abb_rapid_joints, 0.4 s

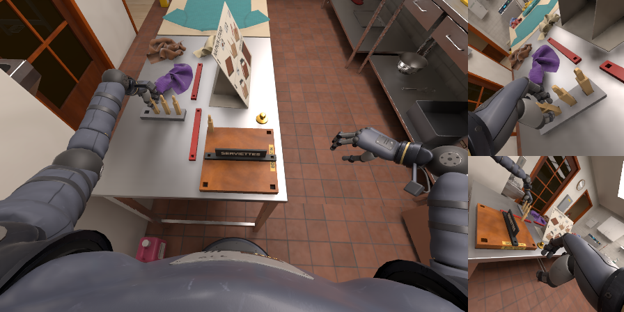R joints -7 36 18 110 88 -72 -55, 449 -298 173, 25 33 -91, 55 73 42, 34, tips 15 22 125, 24 71 126, 6 72 125, -10 40 66, -21 39 60. L joints 42 29 -17 52 38 -55 -8, 693 406 79, 0 0 -100, -100 2 0, 15, tips 15 -28 124, 24 -59 125, 6 -58 126, -10 -40 66, -22 -39 60. Torso joints 801. Base. Head 5 60. Camera 116 6 675, 50 4 -87, 9 -100 0
T_ROB_R: MoveAbsJ [-6.8,35.9,18.0,109.7,88.5,-71.6,-54.8], vmax, fine, tool0;
T_ROB_R: g_MoveTo 34.4;
T_ROB_R: Set_thumb [14.8,22.1,124.5];
T_ROB_R: Set_index [23.9,71.3,125.7];
T_ROB_R: Set_middle [6.4,71.6,125.0];
T_ROB_R: Set_ring [-10.0,40.2,65.9];
T_ROB_R: Set_little [-21.2,38.6,59.6];
T_ROB_L: MoveAbsJ [42.3,29.3,-16.8,52.5,37.8,-55.1,-8.3], vmax, fine, tool0;
T_ROB_L: g_MoveTo 15.3;
T_ROB_L: Set_thumb [15.2,-28.2,124.5];
T_ROB_L: Set_index [23.8,-58.6,125.5];
T_ROB_L: Set_middle [6.4,-58.3,125.7];
T_ROB_L: Set_ring [-10.0,-40.4,65.9];
T_ROB_L: Set_little [-21.5,-39.3,59.6];
Set_torso [800.9];
Set_base [0.0,0.0,0.0];
Set_head [5.0,60.0];

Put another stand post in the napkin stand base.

T_ROB_R: Set_thumb [14.7,22.2,124.5];
T_ROB_R: Set_index [23.9,72.1,125.3];
T_ROB_R: Set_ring [-10.0,40.3,65.2];
T_ROB_R: Set_little [-21.0,38.7,59.6];
T_ROB_L: g_MoveTo 0.0;
T_ROB_L: Set_thumb [16.4,-44.1,120.3];
T_ROB_L: Set_index [22.8,-53.6,123.2];
T_ROB_L: Set_middle [6.4,-53.1,122.3];
T_ROB_L: Set_ring [-10.0,-40.4,62.9];
T_ROB_L: Set_little [-20.5,-39.3,56.7];
Set_head [5.1,60.0];
